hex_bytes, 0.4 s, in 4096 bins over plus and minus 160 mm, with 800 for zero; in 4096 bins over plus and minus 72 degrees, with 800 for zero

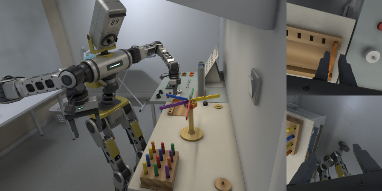R -250 358 557, 0 100 -1, -97 0 -25, 74. L 156 544 1201, 0 100 -1, 32 1 95, 18. Base. Camera 628, -5 40 91, 99 13 0

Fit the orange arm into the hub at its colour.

800800800800800800543803808862800800800D5C800800800
